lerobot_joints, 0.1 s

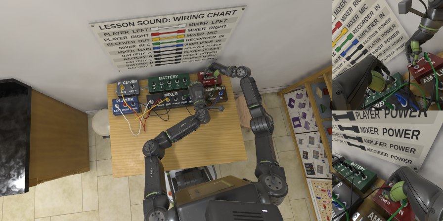R joints 53 29 -30 46 82 -59 -6, 660 -239 910, -7 62 -78, 99 12 0, 7, tips 15 31 125, 15 62 126, 6 44 74, -10 41 65, -21 39 59. L joints 55 -3 -72 81 -9 -73 69, 582 -136 971, 48 -7 -87, -86 13 -49, 6, tips 15 -32 124, 16 -62 125, 7 -43 75, -10 -40 66, -21 -39 60. Torso joints 466. Base. Camera 291 120 1965, 20 -6 -98, -27 -96 0
{"right_j1.pos": 52.5, "right_j2.pos": 28.6, "right_j3.pos": -29.7, "right_j4.pos": 45.9, "right_j5.pos": 82.4, "right_j6.pos": -58.9, "right_j7.pos": -6.5, "right_grip.pos": 7, "right_thumb_x.pos": 14.7, "right_thumb_y.pos": 30.9, "right_thumb_z.pos": 124.6, "right_index_x.pos": 15.3, "right_index_y.pos": 61.7, "right_index_z.pos": 125.5, "right_middle_x.pos": 6.5, "right_middle_y.pos": 43.6, "right_middle_z.pos": 74.0, "right_ring_x.pos": -10.1, "right_ring_y.pos": 40.9, "right_ring_z.pos": 65.1, "right_little_x.pos": -21.1, "right_little_y.pos": 38.9, "right_little_z.pos": 59.2, "left_j1.pos": 55.2, "left_j2.pos": -3.2, "left_j3.pos": -71.7, "left_j4.pos": 80.7, "left_j5.pos": -9.2, "left_j6.pos": -73.0, "left_j7.pos": 69.3, "left_grip.pos": 6, "left_thumb_x.pos": 15.2, "left_thumb_y.pos": -31.6, "left_thumb_z.pos": 124.1, "left_index_x.pos": 15.6, "left_index_y.pos": -61.5, "left_index_z.pos": 125.0, "left_middle_x.pos": 6.6, "left_middle_y.pos": -43.3, "left_middle_z.pos": 74.6, "left_ring_x.pos": -9.8, "left_ring_y.pos": -40.2, "left_ring_z.pos": 66.3, "left_little_x.pos": -21.1, "left_little_y.pos": -39.3, "left_little_z.pos": 59.5, "t1.pos": 465.6, "forward.pos": 0.0, "left.pos": 0.0, "turn_left.pos": 0.0}

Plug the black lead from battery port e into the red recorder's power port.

{"right_j1.pos": 53.1, "right_j2.pos": 29.4, "right_j3.pos": -29.4, "right_j4.pos": 46.3, "right_j5.pos": 82.5, "right_j6.pos": -60.0, "right_j7.pos": -6.1, "right_grip.pos": 7, "right_thumb_x.pos": 14.7, "right_thumb_y.pos": 30.9, "right_thumb_z.pos": 124.7, "right_index_x.pos": 15.4, "right_index_y.pos": 61.5, "right_index_z.pos": 125.5, "right_middle_x.pos": 6.4, "right_middle_y.pos": 43.3, "right_middle_z.pos": 74.0, "right_ring_x.pos": -10.1, "right_ring_y.pos": 39.9, "right_ring_z.pos": 66.0, "right_little_x.pos": -21.4, "right_little_y.pos": 39.0, "right_little_z.pos": 58.7, "left_j1.pos": 55.2, "left_j2.pos": -3.2, "left_j3.pos": -71.7, "left_j4.pos": 80.7, "left_j5.pos": -9.1, "left_j6.pos": -72.9, "left_j7.pos": 69.3, "left_grip.pos": 6, "left_thumb_x.pos": 15.4, "left_thumb_y.pos": -32.0, "left_thumb_z.pos": 124.1, "left_index_x.pos": 15.5, "left_index_y.pos": -61.5, "left_index_z.pos": 125.0, "left_middle_x.pos": 6.5, "left_middle_y.pos": -43.3, "left_middle_z.pos": 74.6, "left_ring_x.pos": -10.0, "left_ring_y.pos": -40.2, "left_ring_z.pos": 66.2, "left_little_x.pos": -20.8, "left_little_y.pos": -39.3, "left_little_z.pos": 59.5, "t1.pos": 465.6, "forward.pos": 0.0, "left.pos": 0.0, "turn_left.pos": 0.0}
